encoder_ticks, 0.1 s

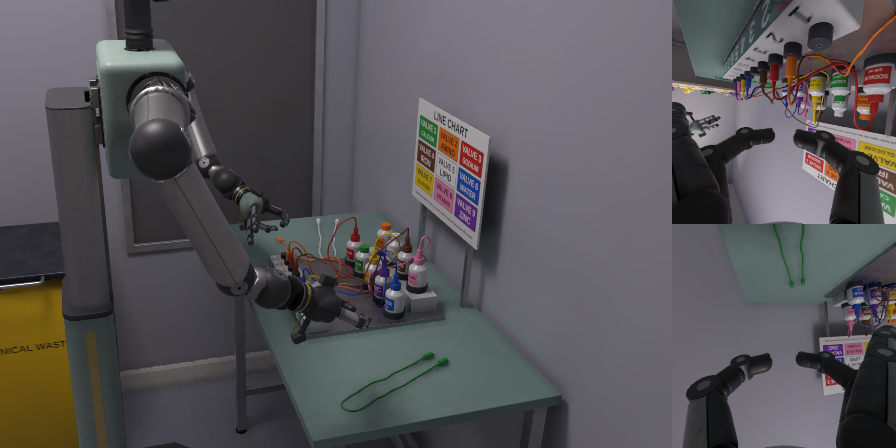R joints 43 102 -108 112 35 5 -16, 422 -504 228, 86 20 -47, -23 97 -1, 24, tips 0 -22 129, 23 99 132, 0 20 131, -23 102 129. L joints 54 66 -122 115 29 5 -41, 416 132 158, 52 -77 -37, 83 56 -1, 19, tips 0 19 129, 23 -103 129, 0 -17 130, -23 -102 129. Torso joints 929. Base. Camera -69 -1764 993, 30 87 -39, 95 -31 3
2533,3213,819,3328,2441,2106,1863,24,0,-22,129,23,99,132,0,20,131,-23,102,129,2666,2798,658,3353,2374,2106,1577,19,0,19,129,23,-103,129,0,-17,130,-23,-102,129,929,0,0,2048

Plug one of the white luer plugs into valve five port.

2533,3213,819,3328,2441,2106,1863,24,0,-21,129,23,103,128,0,20,131,-23,102,130,2671,2802,658,3356,2366,2105,1577,18,0,19,128,23,-103,128,0,-17,130,-23,-102,130,929,0,0,2048
